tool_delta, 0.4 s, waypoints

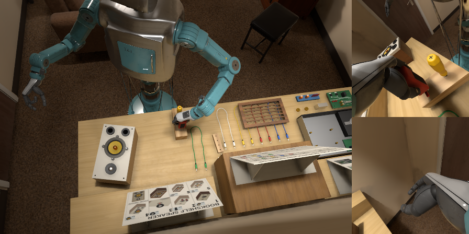R -644 1110 508, 36 64 -68, -88 0 -48, 20, tips 15 22 124, 16 71 125, 6 43 74. L 83 1263 495, 0 100 0, 99 0 14, 36, tips 15 -21 124, 23 -72 125, 6 -72 125. Base. Camera 2238, 4 92 38, 100 -4 0

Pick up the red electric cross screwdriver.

R500500500500500500501t500500500i500500500m500500500 L500500479500500500485t503468490i498516496m499515494 B500500500
